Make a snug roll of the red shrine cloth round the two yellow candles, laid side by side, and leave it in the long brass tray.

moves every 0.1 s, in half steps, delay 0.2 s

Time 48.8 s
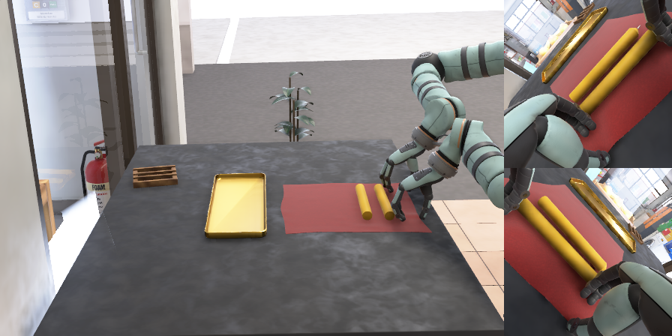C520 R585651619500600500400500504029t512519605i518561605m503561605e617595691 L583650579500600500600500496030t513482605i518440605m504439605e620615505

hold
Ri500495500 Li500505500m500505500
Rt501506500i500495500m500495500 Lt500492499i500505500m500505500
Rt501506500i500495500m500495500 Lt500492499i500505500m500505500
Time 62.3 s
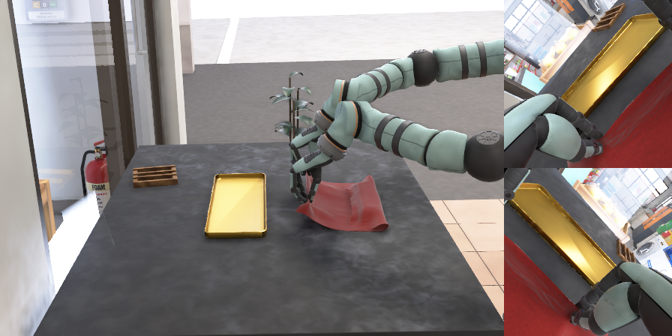C520 R530635621500600500400500505000t513528605i516539604m506538605e608585674 L528635582500600500600500495000t511468605i519458605m504458606e605598526

R571438497 L571440495
R579448497 L579448495
R587456498 L587456496
R591468497 L593468494
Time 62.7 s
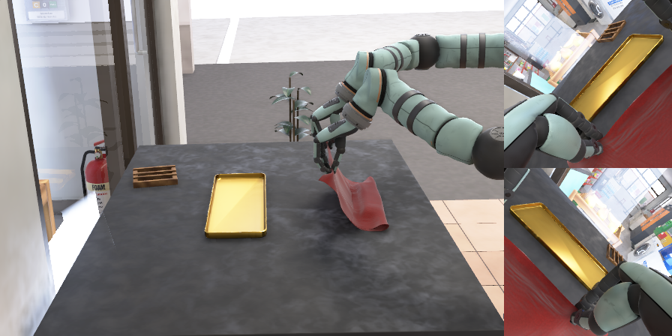C520 R544620621499600500400499505000t513528605i516539604m506538605e611578683 L542620581499600501600501495000t511468605i519458605m504458606e606595517

R593480496 L595480494
R595492496 L593494494
R593504496 L593506494
R589522497 L589522495
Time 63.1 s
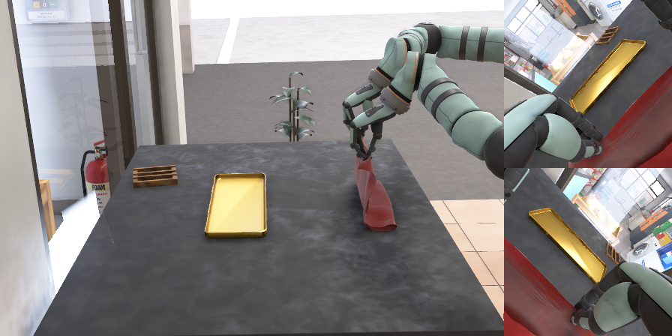C520 R563615620499600500400499505000t513528605i516539604m506538605e614572690 L562615580499600501600501495000t511468605i519458605m504458606e609592509

R585536498 L585536496
R577550498 L577550496
R567562498 L567562496
R553570499 L553570497
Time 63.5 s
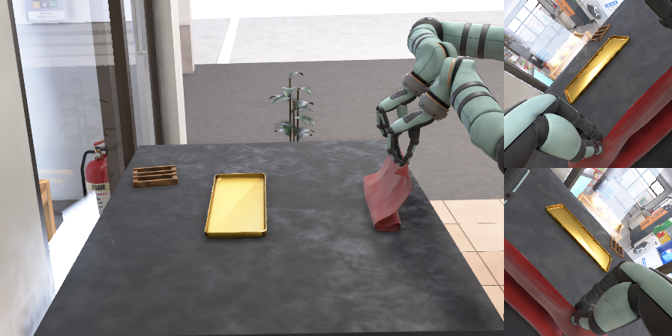C520 R582621619499600500400499505000t513528605i516539604m506538605e615573692 L580621579499600501600501495000t511468605i519458605m504458606e611593504

R541572499 L538570498
R527568500 L526568498
R514562499 L516562499
R504552501 L506552499
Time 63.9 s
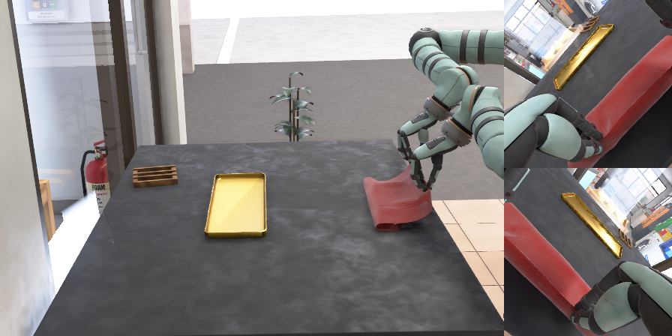C520 R592637618500600500400500505000t513528605i516539604m506538605e615583691 L590637578500600501600500495000t511468605i519458605m504458606e615604503

R500540502 L500542500
R498522502 L498522500
hold
hold
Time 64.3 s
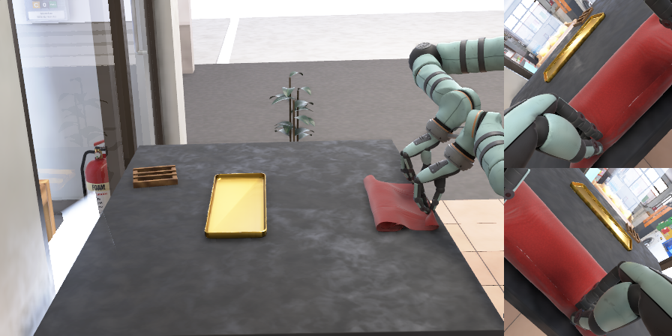C520 R593648618500600500400500505000t513528605i516539604m506538605e616590691 L591648578500600501600500495000t511468605i519458605m504458606e618610502

hold
Rt502519494 L502500500
Rt500508498i501500500m498503500 Lt502492498i499501500m500496501
Rt500483502i502524504m497523504 Lt501519502i501475503m499472503
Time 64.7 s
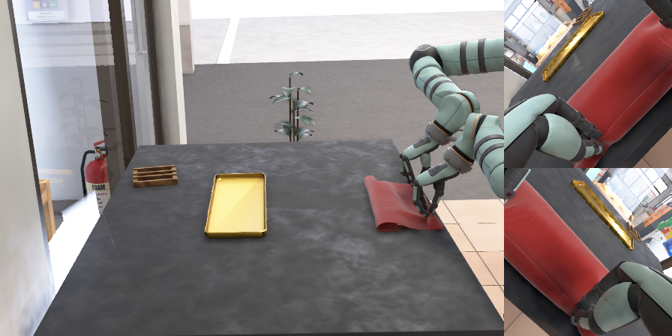C520 R593648618500600500400500505000t513528605i516539604m506538605e616590691 L591648578500600501600500495000t511468605i519458605m504458606e618610502

Rt500467500i502547501m498545502 Lt502539499i501461501m500456500
R502498500t500462498m499542500 Lt501543498i500458498
Rm499527497 L502496500t501529496i498472495
Ri500514496m500514496 Lt500513497m500489498
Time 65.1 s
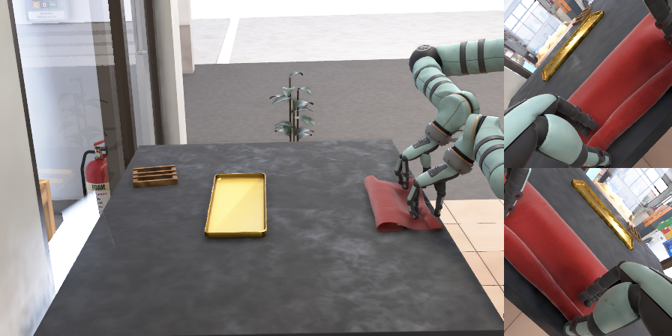C520 R593648619500600500400500505061t513502606i517576608m504575609e616590691 L591648578500600500600500495062t513498606i520424608m503421608e618610502

Ri500506498
hold
Rm500502500
hold
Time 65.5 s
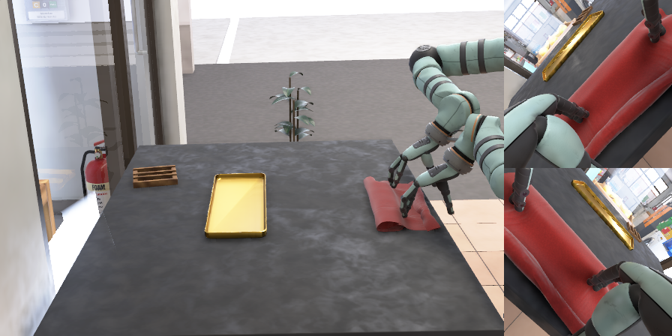C520 R593648618500600500400500505081t513490603i518587605m504589605e616590691 L591648578500600500600500495081t513511603i517414605m503411606e618610502

hold
hold
hold
hold
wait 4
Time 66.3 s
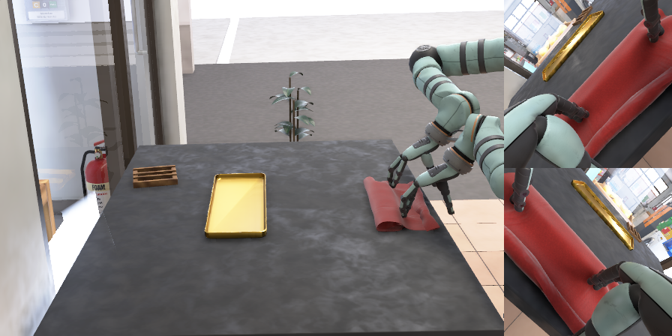C520 R593648618500600500400500505081t513489603i518588605m504590605e616590691 L591648578500600500600500495081t513511603i517414605m503410606e618610502

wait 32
R508494500 L508494500
R516490501 L516490501
R524484499 L526482498498500500500
R530474498 L531472500
R526458498 L524460499
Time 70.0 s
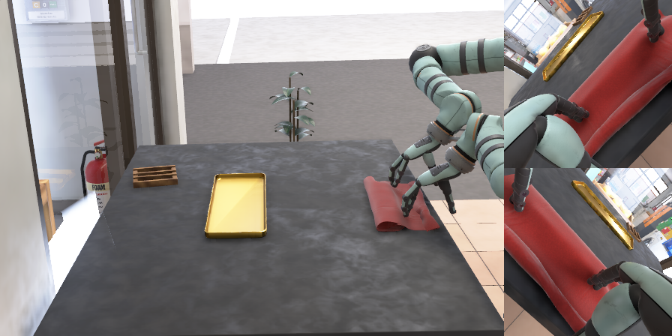C520 R595647619500600500400500505081t513489603i518588605m504590605e616589691 L593647578500600500600500495081t513511603i517414605m503410606e618609502

R512448499500500502500 L511450496e490474500
R489448498502498508500 L482456471500504500500e512478469
R472454494501500516500 L451466441500510500500
R467468480502500518500 L439474425500512500500
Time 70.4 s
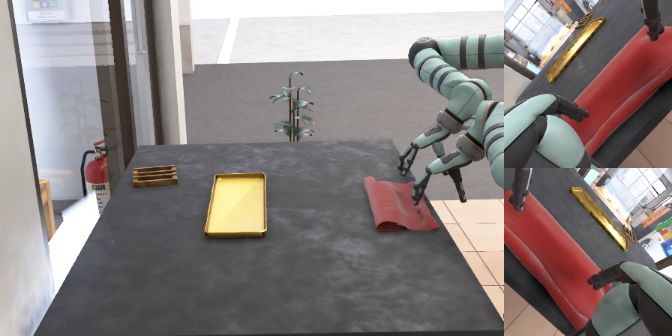C520 R598638618498600500400498505081t513489603i518588605m504590605e615582691 L596638577500600500600500494081t513511603i517414605m503410606e617604500

R468484466501500514500 L437474424500514500500
R470498457501500512500 L437474424500514502500
R472506453500500510500 L437474424500512502500
R473508449500500510500 L437474424500512502500
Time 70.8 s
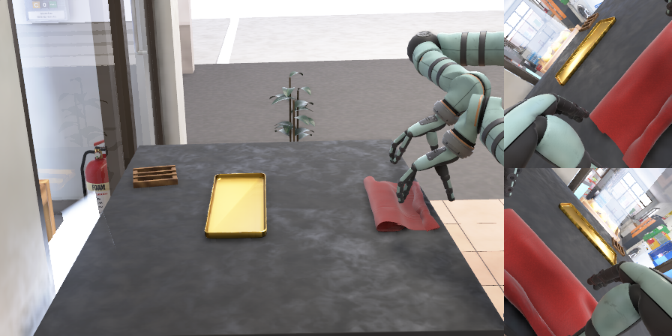C520 R590633613487599501401487505081t513489603i518588605m504590605e612581684 L582633561501600500599499485081t513511603i517414605m503410606e628598484

R473508451500500510500 L440476429500512500500
R485504468 L462482455498508500500
L489492486
hold
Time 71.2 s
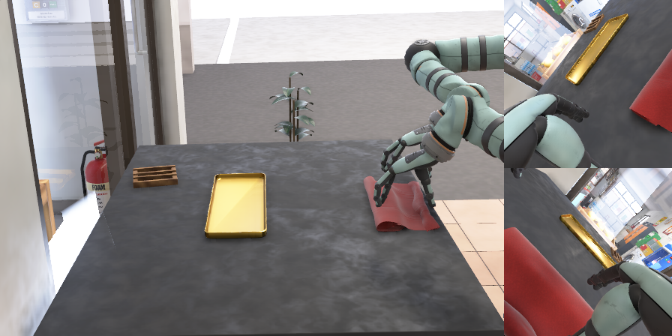C520 R584635602481598502402481505081t513489603i518588605m504590605e609585674 L569628545501600501597499476081t513511603i517414605m503410606e634593478

hold
hold
hold
hold
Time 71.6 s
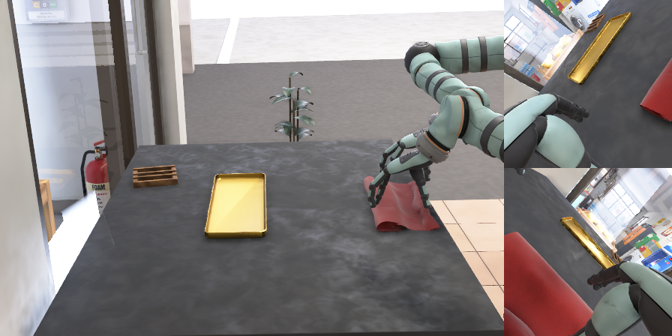C520 R584635602480598501402480505081t513489603i518588605m504590605e609585674 L568628544500600500597500476081t513511603i517414605m503410606e634593478

L503498503
R500496502
hold
hold
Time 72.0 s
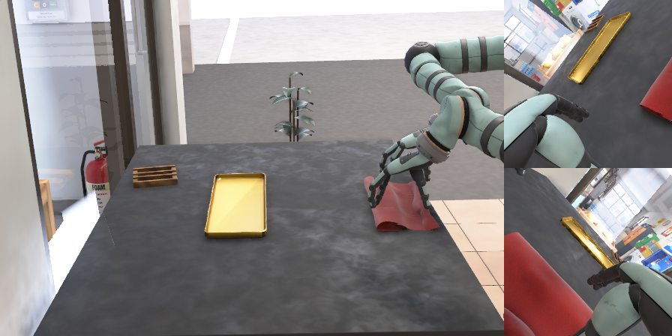C520 R584635602480598501402480505081t513489603i518588605m504590605e609585674 L568628544500600500597500476081t513511603i517414605m503410606e634593478

hold
Rt503502501i500503499
Rt524516502i501507497m500506499
Rt546542493i503521488m500519495
Rt547565477i504526483m500531487
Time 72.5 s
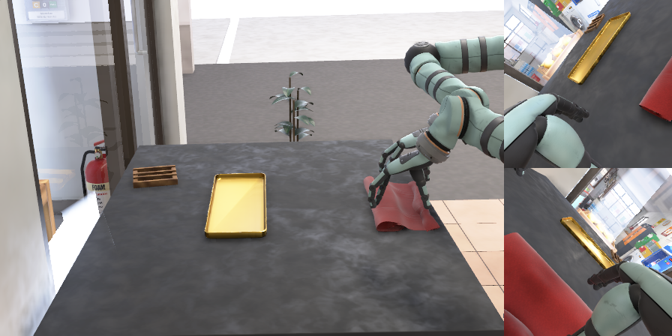C520 R583635602480598501402480505081t519492604i518590604m504591605e609585674 L568628544500600500597500476081t513511603i517414605m503410606e634593478

Rt521577462i504525481m500530483
Rt493562464i502515487m500517489
Rt482537478m500508493
Ri501504495m500505496
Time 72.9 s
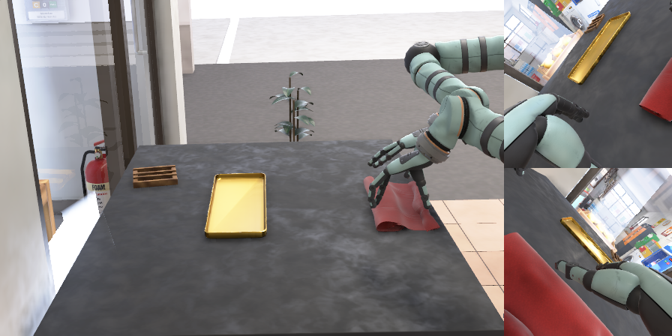C520 R583635602480598501402480505036t564570572i522615588m504624590e609585674 L568628544500600500597500476081t513511603i517414605m503410606e634593478

Rt493506497m500504496
R504508501499500504500t495503499i501505494
R506532501501500512500e500524492
R508550500502500518500m500499500
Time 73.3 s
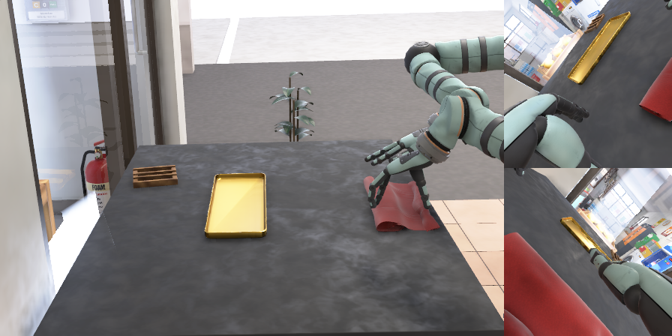C520 R583636602479598501402479505024t549586563i522617586m504628587e609586674 L568628544500600500597500476081t513511603i517414605m503410606e634593478

R508556498500500520500t499501499m500499500
R508556498500500520500
R510556498500498520500m500504495e522578495
R508548498500498518500e529584502
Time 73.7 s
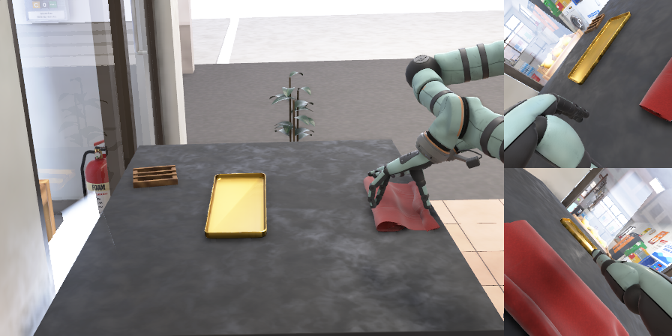C520 R584648601465594502406465505021t547587563i522618584m504624591e610596671 L568628544500600500597500476081t513511603i517414605m503410606e634593478

R506538501501500512500e525566503
R504530501499500506500e519544502
R502524502e513528503
R490516502m500499500e504508501
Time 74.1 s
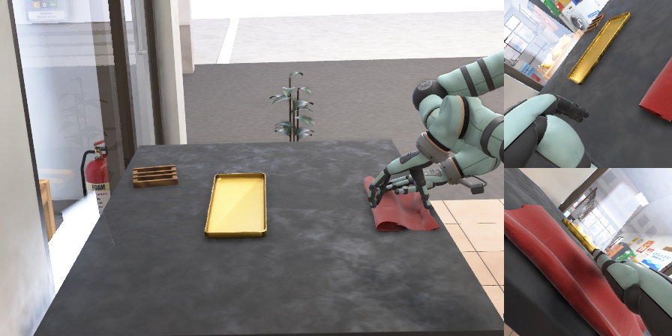C520 R585658601457590502410457504022t546587562i522618584m504626589e615611671 L568628544500600500597500476081t513511603i517414605m503410606e634593478

R470506504i500500499m500499500e494486499
R452502504i500500499m500499500e485470497
R446504505m500500499e485466495
R446504505i500500499m500500499e485468495
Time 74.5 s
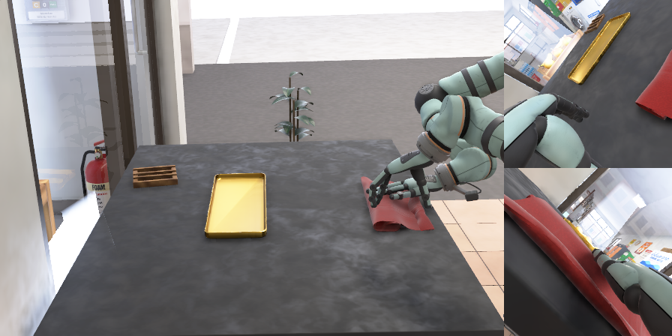C520 R579659601455589502411455504024t546587562i522620582m504628587e615610671 L568628544500600500597500476081t513511603i517414605m503410606e634593478

R446500505i501500499m500500498e486472493
R446500505i501500498m500500498e488474492
R446498505i501500498m500500497e490476490
R448498505t501499502i500500499m500500499e491478488
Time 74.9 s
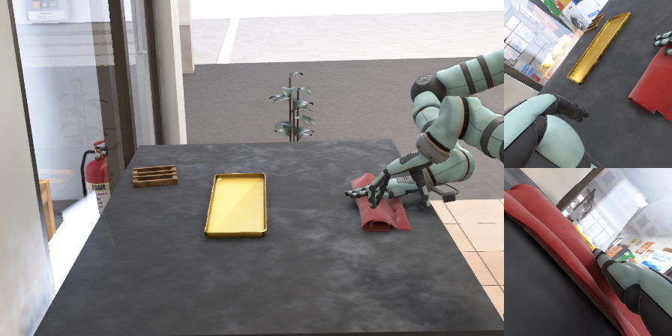C520 R566660602456590502410456504022t546588561i522619583m503626589e612604670 L568628544500600500597500476081t513511603i517414605m503410606e634593478

R447498503i500501498m500501498e491482486
R458490503i500501499m500503497e492482490
R478476505t501498502m500502498e493482497 L500496502
R507464503e497482507
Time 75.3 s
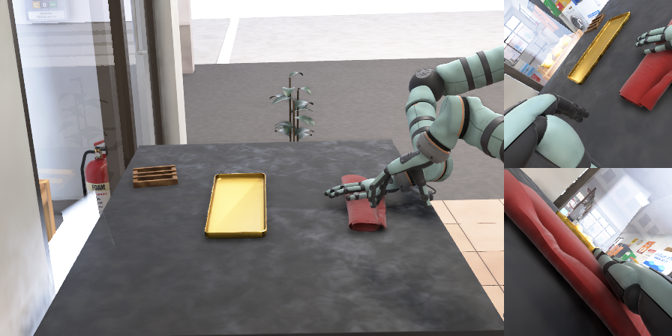C520 R556660602456590502410456504024t547588562i523620581m503628587e610600668 L568629544500600500597500476081t513511603i517414605m503410606e634593478

R541462499t500500499e501490512
R563470499t500501499e503504514
R571488499e506520509
R559500500e507522505
